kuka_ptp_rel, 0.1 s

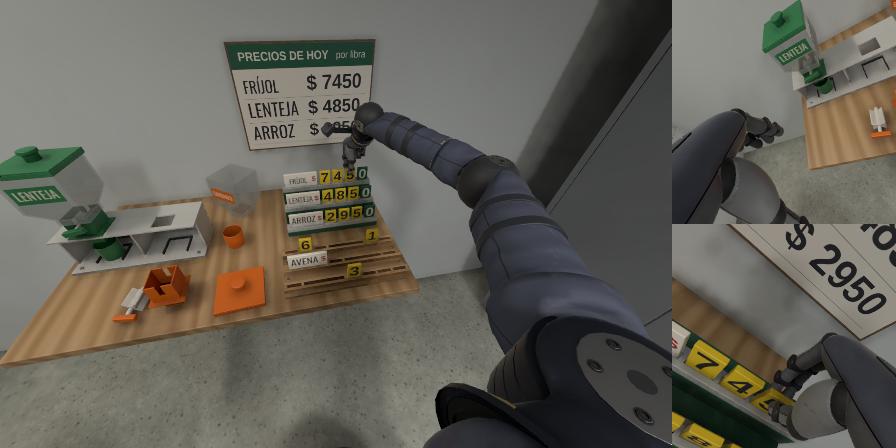R joints 87 48 -80 57 -115 62 -149, 722 -452 955, 2 -1 -100, 95 -32 2, 4, tips 15 37 124, 24 55 126, 6 55 125, -10 43 56, -22 42 51. L joints -11 120 30 107 104 -65 33, 498 354 1146, 0 0 -100, -100 0 0, 96, tips 15 12 123, 21 -106 124, 4 -106 125, -13 -107 122, -28 -104 102. Torso joints 626. Base. Head -31 41. Camera 123 -43 1346, 65 -39 -65, -51 -86 0

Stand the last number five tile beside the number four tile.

R: GRIP(5.4)
R: SET_thumb({thumb_x 0.0, thumb_y -3.3, thumb_z 0.7})
R: SET_index({index_x -0.3, index_y 2.1, index_z 0.6})
R: SET_middle({middle_x 0.2, middle_y 2.1, middle_z 0.6})
